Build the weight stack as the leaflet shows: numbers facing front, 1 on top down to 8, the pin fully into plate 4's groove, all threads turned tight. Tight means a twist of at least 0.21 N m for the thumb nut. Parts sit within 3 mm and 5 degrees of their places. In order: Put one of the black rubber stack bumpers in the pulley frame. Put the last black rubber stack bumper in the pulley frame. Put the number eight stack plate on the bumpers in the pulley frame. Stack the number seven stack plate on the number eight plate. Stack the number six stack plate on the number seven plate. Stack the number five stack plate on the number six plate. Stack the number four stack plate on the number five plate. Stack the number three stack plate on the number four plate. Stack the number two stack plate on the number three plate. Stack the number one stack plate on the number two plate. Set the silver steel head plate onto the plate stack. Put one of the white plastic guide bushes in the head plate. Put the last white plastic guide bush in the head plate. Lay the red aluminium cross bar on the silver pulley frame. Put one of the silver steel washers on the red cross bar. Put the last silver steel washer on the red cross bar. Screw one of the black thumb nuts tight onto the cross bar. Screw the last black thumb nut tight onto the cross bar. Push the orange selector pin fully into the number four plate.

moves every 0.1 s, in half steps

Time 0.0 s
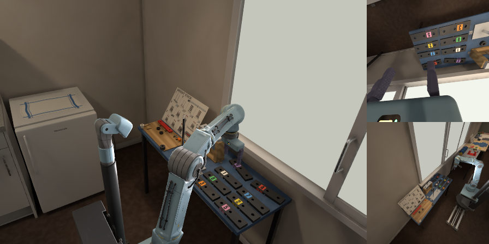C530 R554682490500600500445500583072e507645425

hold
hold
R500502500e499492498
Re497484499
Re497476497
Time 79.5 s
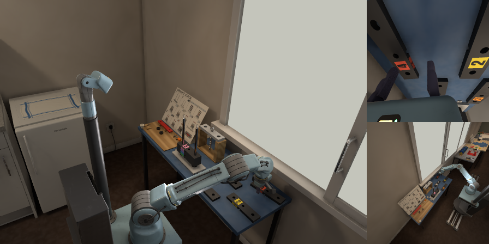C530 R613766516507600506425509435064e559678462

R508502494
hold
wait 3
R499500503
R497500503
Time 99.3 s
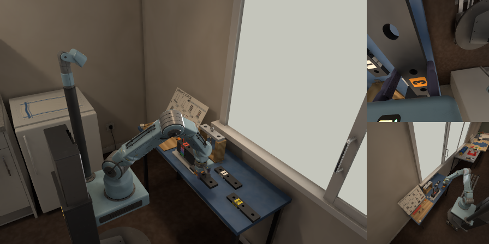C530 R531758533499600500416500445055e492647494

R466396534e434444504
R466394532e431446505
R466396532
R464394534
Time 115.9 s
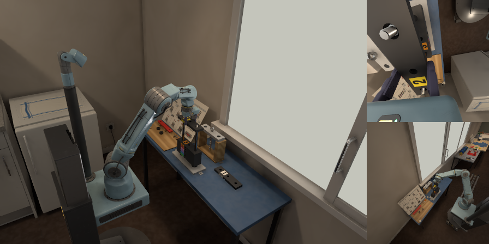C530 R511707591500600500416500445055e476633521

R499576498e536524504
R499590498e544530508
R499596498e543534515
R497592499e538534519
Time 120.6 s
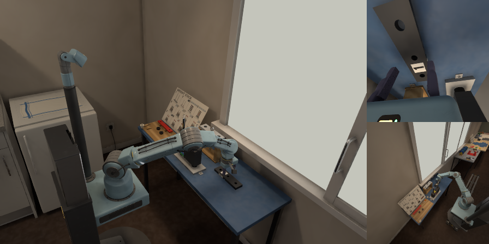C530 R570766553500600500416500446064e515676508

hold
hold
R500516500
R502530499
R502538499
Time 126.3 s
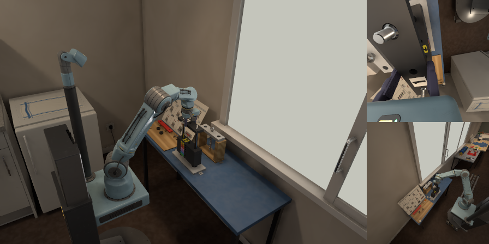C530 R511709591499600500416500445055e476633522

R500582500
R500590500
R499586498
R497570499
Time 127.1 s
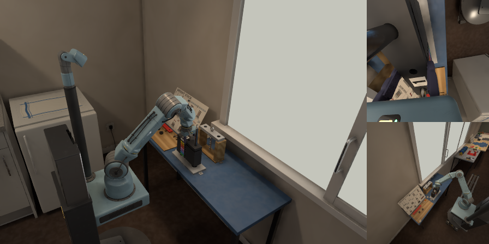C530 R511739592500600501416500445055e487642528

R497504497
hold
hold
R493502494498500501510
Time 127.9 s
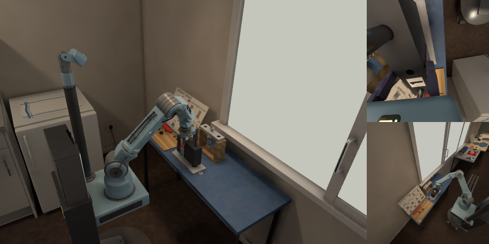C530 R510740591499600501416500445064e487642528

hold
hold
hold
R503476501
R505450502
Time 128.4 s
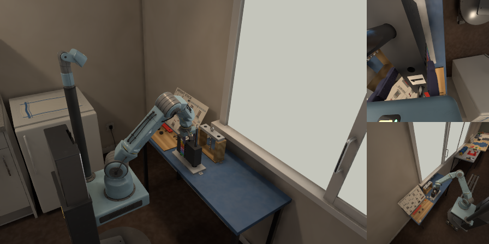C530 R510739591499600500417500445064e486641528

R511424506e478480483
R521408513e477482486
R530402520e481486497
R539412527e494496511
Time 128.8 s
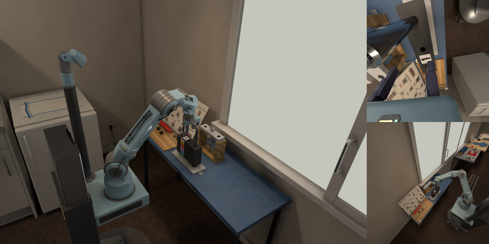C530 R515718594500600501416500445064e482637525

R560442540e520520528
R575480551e545546546
R587514557e557564559
R586532555499500498500e557572563
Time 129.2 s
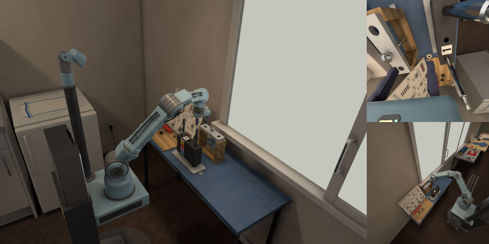C530 R531714605499600500416500445064e489646534

R581540555
R575540551
R563534541
R544524527
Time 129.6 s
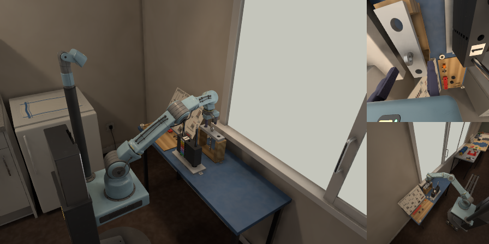C530 R546721614500600500416500445064e498661547

R521512515
hold
hold
hold
R502520499
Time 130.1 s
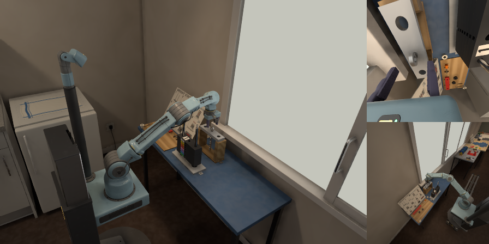C530 R547722616500600500416500445064e499664550

R502542499
R502554499
R502550499
R502546499
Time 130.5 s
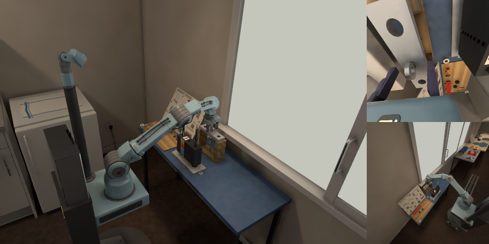C530 R548732615500600500416500445064e501667550

R500538500500500500492
R503522501
R506506504
hold
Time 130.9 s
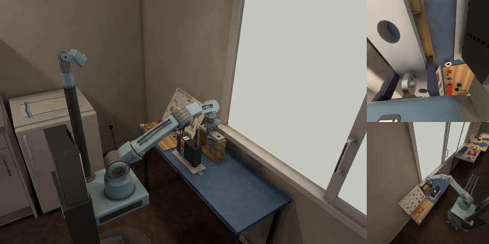C530 R549737616500600500416500445056e503670550

hold
hold
R500500500500500500460
R500500500500500500460
R500500500500500500460
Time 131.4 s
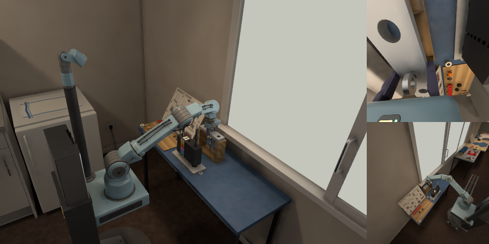C530 R549738616500600500416500445055e503670551

hold
hold
hold
hold
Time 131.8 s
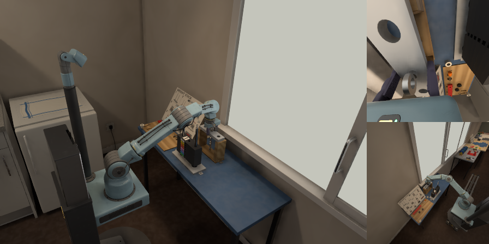C530 R549738616500600500416500445055e503670551

hold
R500476500
R495448498
R479418487e479450476
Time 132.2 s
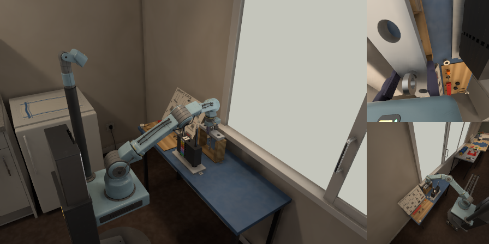C530 R548735616498600499416498445055e502669551

R458394472e468424455
R443394461
R435404458
R432412457
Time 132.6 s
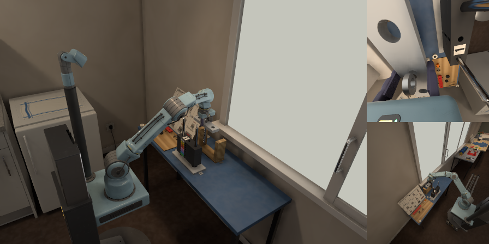C530 R537716608499600499416499445055e494653541

R431412455
R432412457
R432414457
R431420455
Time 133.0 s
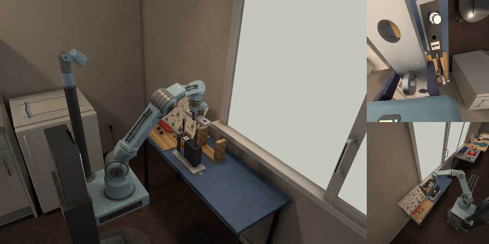C530 R520698597499600499417499445055e481638530

R431434455503500497500e428444452
R449472467
R472506484
R490512496
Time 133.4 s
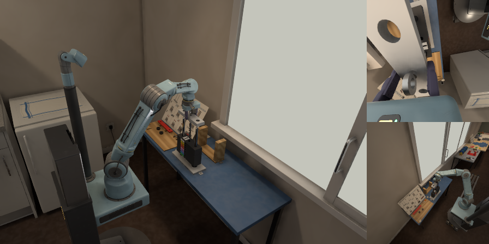C530 R511695592499600500416499445055e471630523

R497496497
R499488498
hold
R500492500502500495500
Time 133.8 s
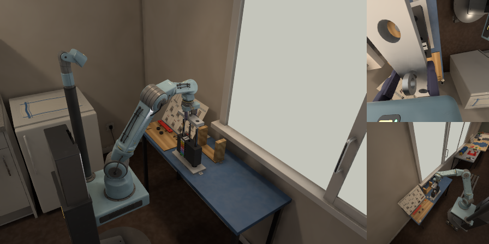C530 R511696591499600500417499445055e470630523

R500502500
R500514500502502495500
R501520502502500495500
R500518500
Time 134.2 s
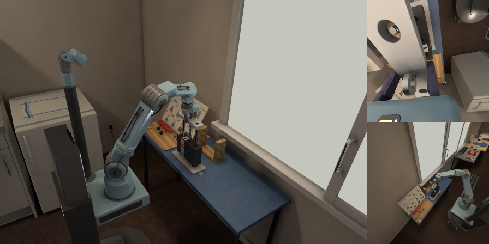C530 R511701592502600500416501445055e471630523

R500516500
R499514498
R500506500
hold
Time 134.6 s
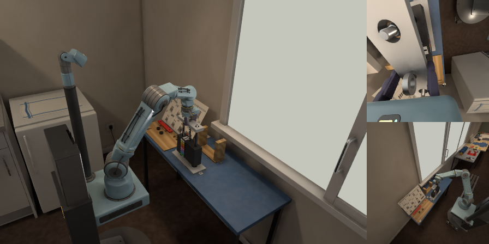C530 R511705592501600500416501445055e472631523

hold
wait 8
R499490498502502499500
hold
R500490500501500497500
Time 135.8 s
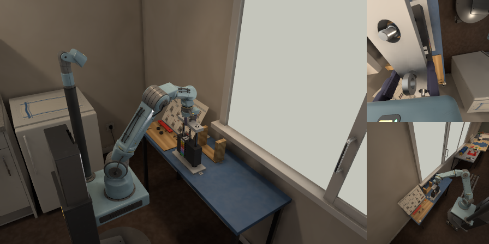C530 R511705591501600500416501446055e472631523

hold
hold
hold
R500492500
R499496498
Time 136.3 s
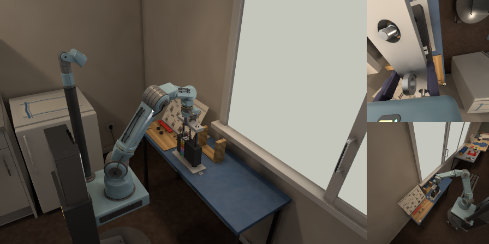C530 R511706592501600500416501445055e472631523

R497500499
R498502501
R500500500501500497500
R500500500
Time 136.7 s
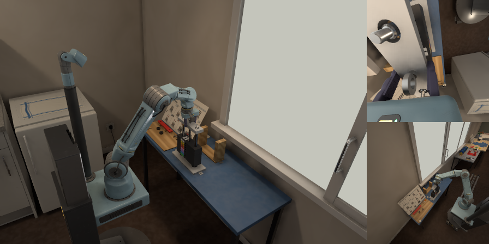C530 R511708591501600499416500445055e473632524

R500500500
R500502500
R500502500
R500500500
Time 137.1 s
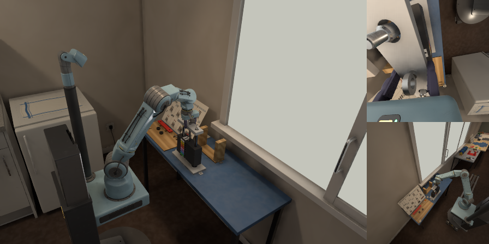C530 R511711592501600499416500445055e474632524

R500500500
R499500498
R499500498
R500500500
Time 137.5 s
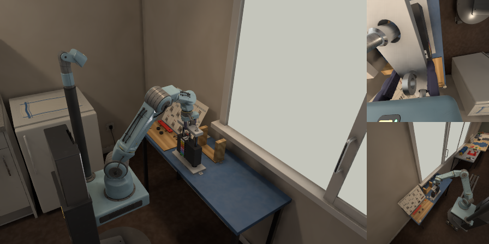C530 R511713591501600499416500445055e475633524

R500502500
R500502500
R499500498
R500500500
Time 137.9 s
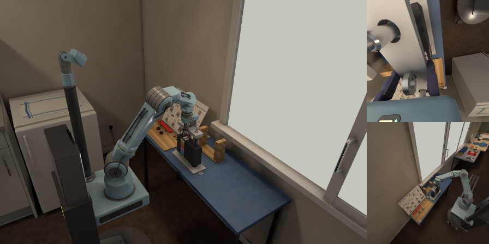C530 R511716591501600499416500445055e476633525

R500500500
R500500500
R498500501
R498502501
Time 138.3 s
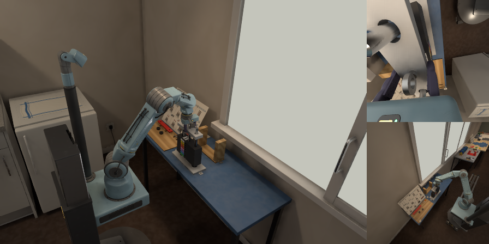C530 R511718592501600499416500445055e477634525

R500502500
R500500500
R500500500
R497500499
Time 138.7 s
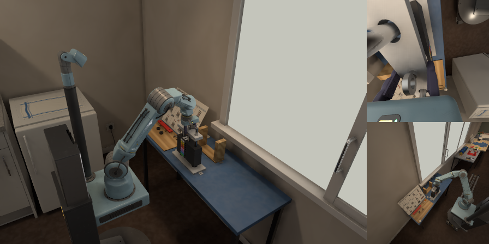C530 R511721592501600499416500445055e478635525

R499500498
R500500500
R500502500
R498502501
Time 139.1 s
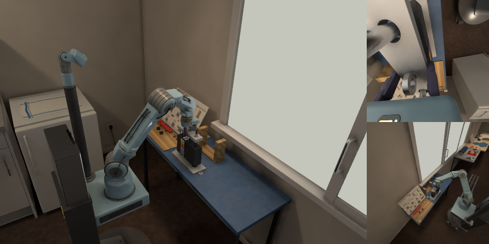C530 R511723592501600499416500445055e479635526

R500500500
R500500500
R500502500
R497502499
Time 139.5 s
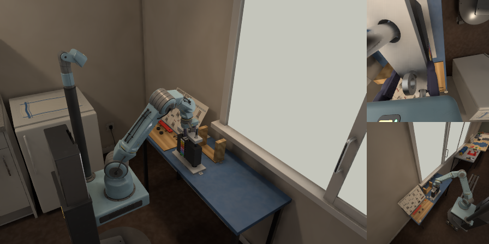C530 R511726592501600499416500445055e480636526

R500500500
R500500500
R500500500e513508499
R500490500e500500500
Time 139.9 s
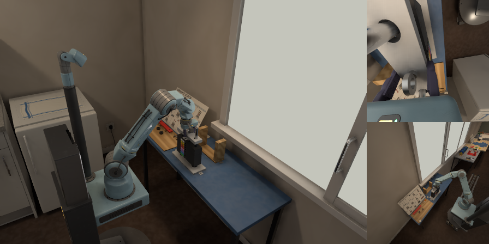C530 R511726592502600499416501445055e481637526

Re494498502
hold
hold
hold
hold
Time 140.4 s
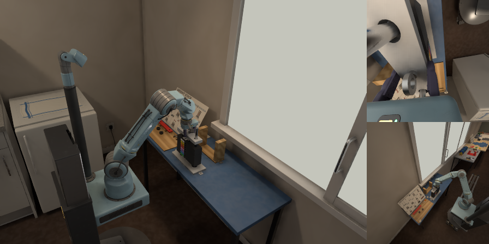C530 R511727592501600499416500445055e481637526

R501488497502500499500
hold
R499488498
hold
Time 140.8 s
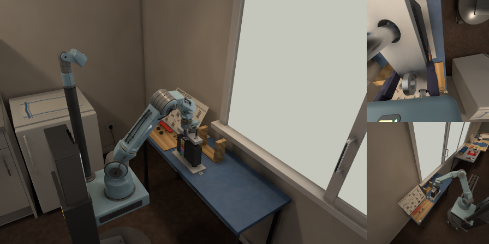C530 R511726591500600500416500445055e481637526

hold
R500490500501500497500
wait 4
R497490499
hold
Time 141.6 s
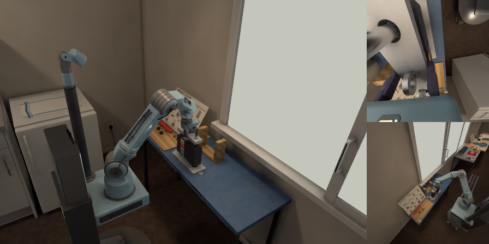C530 R511726591500600499416500445055e481637526

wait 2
R500490500
R500494500
R500500500
R500504500
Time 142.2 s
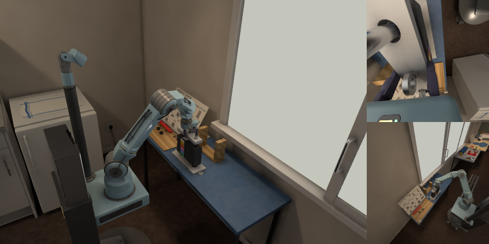C530 R511726591501600500416500445055e481637526

R500490500
hold
hold
hold
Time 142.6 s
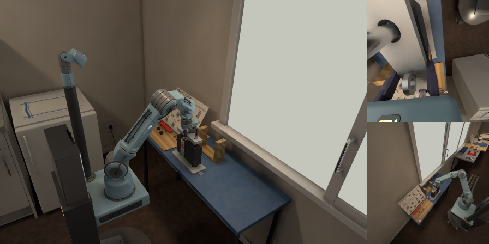C530 R511726591501600499416500445055e481637526

hold
hold
hold
R500490500501500497500
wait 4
R502490499503500497500
hold
